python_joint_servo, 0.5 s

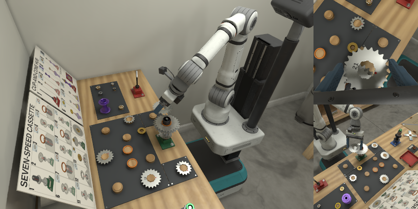R joints -27 -4 115 -29 67 -90, 450 87 175, 29 -36 -89, -79 -62 0, 86. Torso joints 320. Camera 721 701 762, -28 -70 -66, -94 35 3
arm.servo_j([-0.474, -0.077, 2.007, -0.514, 1.164, -1.565])
arm.gripper.move(0.086)
torso.move(0.320)

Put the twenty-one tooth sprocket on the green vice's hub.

arm.servo_j([-0.588, 0.050, 1.887, -0.482, 1.314, -1.264])
arm.gripper.move(0.076)
